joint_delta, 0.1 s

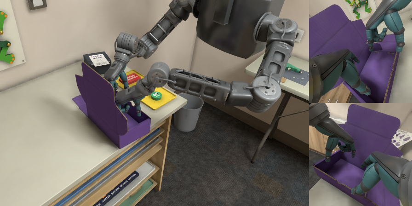R joints 30 21 -26 107 29 -78 34, 588 -99 927, 4 30 -95, 99 10 7, 51, tips 15 2 125, 15 92 127, 6 44 74, -10 40 66. L joints 68 25 -71 83 59 -58 18, 630 3 920, 2 -4 -100, -77 63 -4, 62, tips 15 5 124, 15 -98 125, 6 -44 74, -10 -40 66. Torso joints 316. Base. Camera 1106 613 1577, -57 -55 -61, -73 67 8

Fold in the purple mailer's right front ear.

R456576527566549502432502t500498500i500505498m500500500r500500500 L499466484497403450658499t500500500i500500501m500500501r500500500 B500500500
